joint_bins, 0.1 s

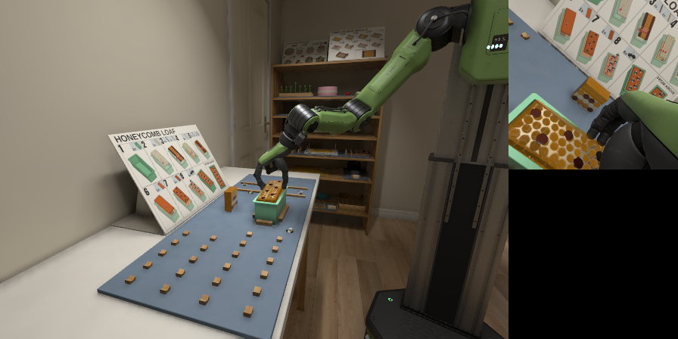R joints 17 33 75 -84 60, 484 -495 95, -14 3 -99, 34 -94 -8, 52, tips 15 12 124, 23 79 126, 6 79 125, -10 43 55. Torso joints 842. Base. Camera 1085 -89 330, -76 -61 -25, -62 78 -1

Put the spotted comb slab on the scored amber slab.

128 128 128 128 128 98 128 125 129 128 129 128 127 129 128 128 128 128 128 128 128 128
